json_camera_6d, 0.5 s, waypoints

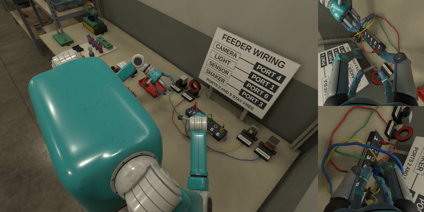R 205 72 989, 22 -2 98, 83 -52 -20, 7, tips 0 -5 122, 17 0 122, 0 15 122, -5 0 123. L 52 -94 1040, 73 65 20, -68 72 13, 56, tips 0 35 123, 34 0 123, 0 -34 123, -34 0 123. Base. Camera 902, 1 -66 -75
{"right": {"position": [0.205, 0.072, 0.989], "rotation": [-0.508, -0.856, 0.095, 0.833, -0.517, -0.196], "gripper": 0.007, "thumb": [0.000, -0.005, 0.122], "index": [0.017, 0.000, 0.122], "middle": [0.000, 0.015, 0.122], "ring": [-0.005, 0.000, 0.123]}, "left": {"position": [0.052, -0.094, 1.040], "rotation": [0.058, 0.235, -0.970, -0.676, 0.725, 0.135], "gripper": 0.056, "thumb": [0.000, 0.035, 0.123], "index": [0.034, 0.000, 0.123], "middle": [0.000, -0.034, 0.123], "ring": [-0.034, 0.000, 0.123]}, "base": [0.000, 0.000, 0.000]}

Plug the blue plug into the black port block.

{"right": {"position": [0.187, 0.062, 0.994], "rotation": [-0.418, -0.906, 0.068, 0.840, -0.414, -0.352], "gripper": 0.000, "thumb": [0.000, 0.008, 0.113], "index": [-0.003, 0.000, 0.111], "middle": [0.000, -0.004, 0.111], "ring": [0.018, 0.000, 0.106]}, "left": {"position": [0.052, -0.094, 1.040], "rotation": [0.058, 0.235, -0.970, -0.676, 0.725, 0.135], "gripper": 0.056, "thumb": [0.000, 0.035, 0.123], "index": [0.034, 0.000, 0.123], "middle": [0.000, -0.035, 0.123], "ring": [-0.035, 0.000, 0.123]}, "base": [0.000, 0.000, 0.000]}
